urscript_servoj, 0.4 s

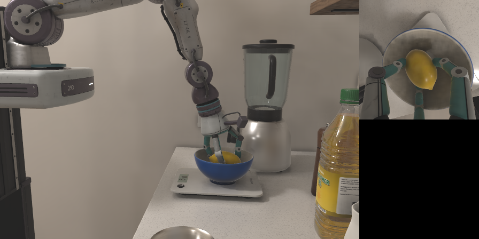R joints -10 65 99 -3 169, 503 80 75, 32 6 -95, -88 -35 -32, 54, tips 0 -33 122, 29 17 123, -30 18 123. Torso joints 863. Camera 478 -724 329, -11 98 -19, 99 12 0
servoj([-0.1759, 1.1377, 1.7267, -0.0536, 2.9475])
rq_move(139)
set_thumb([0.000, -0.033, 0.122])
set_index([0.029, 0.017, 0.123])
set_middle([-0.030, 0.018, 0.123])
set_torso([0.863])

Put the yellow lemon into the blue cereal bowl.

servoj([-0.1752, 1.1742, 1.7011, -0.0619, 2.9465])
rq_move(167)
set_thumb([0.000, -0.031, 0.122])
set_index([0.027, 0.015, 0.122])
set_middle([-0.029, 0.017, 0.122])
